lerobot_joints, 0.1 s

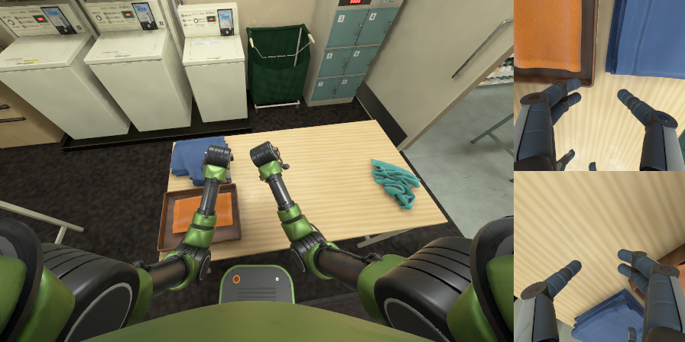R joints -26 13 102 -32 -89 -133, 561 -59 933, 0 0 -100, -88 47 0, 52, tips 0 -35 145, 12 34 146, -12 34 146. L joints -13 7 110 -13 -78 -161, 562 136 932, 0 0 -100, 99 13 0, 52, tips 0 35 145, 12 -34 147, -12 -34 146. Torso joints 663. Base. Head 0 57. Camera 120 -3 1656, 53 0 -85, 0 -100 0
{"right_j1.pos": -26.0, "right_j2.pos": 13.5, "right_j3.pos": 101.7, "right_j4.pos": -31.6, "right_j5.pos": -88.6, "right_j6.pos": -132.9, "right_grip.pos": 41, "right_thumb_x.pos": 0.0, "right_thumb_y.pos": -34.9, "right_thumb_z.pos": 145.0, "right_index_x.pos": 11.5, "right_index_y.pos": 34.1, "right_index_z.pos": 146.3, "right_middle_x.pos": -11.5, "right_middle_y.pos": 34.2, "right_middle_z.pos": 146.4, "left_j1.pos": -13.1, "left_j2.pos": 7.4, "left_j3.pos": 109.5, "left_j4.pos": -13.4, "left_j5.pos": -78.2, "left_j6.pos": -161.5, "left_grip.pos": 41, "left_thumb_x.pos": 0.0, "left_thumb_y.pos": 35.2, "left_thumb_z.pos": 145.3, "left_index_x.pos": 11.5, "left_index_y.pos": -34.3, "left_index_z.pos": 146.9, "left_middle_x.pos": -11.5, "left_middle_y.pos": -34.0, "left_middle_z.pos": 146.5, "t1.pos": 663.2, "forward.pos": 0.0, "left.pos": 0.0, "turn_left.pos": 0.0, "pan.pos": -0.1, "tilt.pos": 57.2}

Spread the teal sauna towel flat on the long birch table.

{"right_j1.pos": -25.5, "right_j2.pos": 12.5, "right_j3.pos": 103.3, "right_j4.pos": -31.3, "right_j5.pos": -88.7, "right_j6.pos": -133.3, "right_grip.pos": 41, "right_thumb_x.pos": 0.0, "right_thumb_y.pos": -35.2, "right_thumb_z.pos": 145.0, "right_index_x.pos": 11.5, "right_index_y.pos": 34.3, "right_index_z.pos": 146.2, "right_middle_x.pos": -11.5, "right_middle_y.pos": 34.2, "right_middle_z.pos": 146.8, "left_j1.pos": -14.0, "left_j2.pos": 7.1, "left_j3.pos": 110.4, "left_j4.pos": -14.0, "left_j5.pos": -78.9, "left_j6.pos": -160.9, "left_grip.pos": 42, "left_thumb_x.pos": 0.0, "left_thumb_y.pos": 35.5, "left_thumb_z.pos": 145.3, "left_index_x.pos": 11.5, "left_index_y.pos": -34.3, "left_index_z.pos": 147.0, "left_middle_x.pos": -11.5, "left_middle_y.pos": -34.0, "left_middle_z.pos": 146.6, "t1.pos": 663.2, "forward.pos": 23.6, "left.pos": -55.2, "turn_left.pos": -2.2, "pan.pos": -0.1, "tilt.pos": 57.2}
